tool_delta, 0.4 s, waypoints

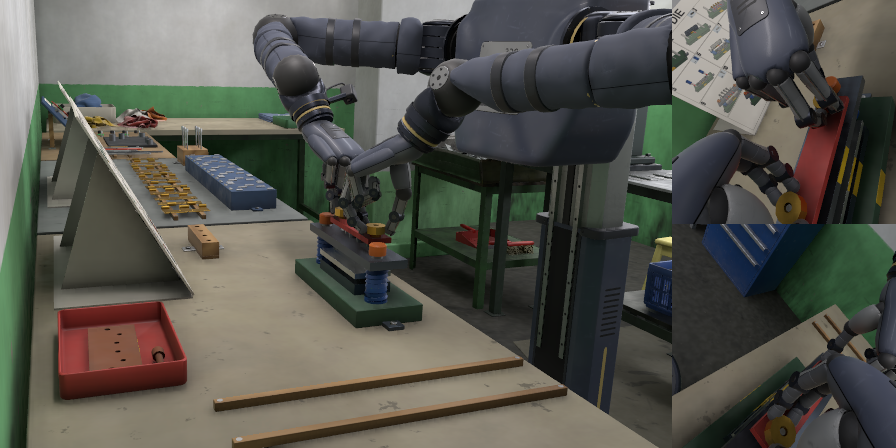R 21 229 1102, 1 100 0, 69 0 -73, 17, tips 11 30 123, 24 60 124, 4 65 125, -10 42 56, -22 42 51. L 63 228 988, -1 100 0, 92 1 -39, 21, tips 18 -27 124, 25 -64 125, 4 -62 125, -10 -43 56, -22 -42 51. Base. Camera 352, 1 23 97, 100 -3 0

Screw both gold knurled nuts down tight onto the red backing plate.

R498500499500499501485t512535484i497486494m500481491r500499500l501499501 L501500499499500500514t497505500i499493500m502489500r500502506l501502505
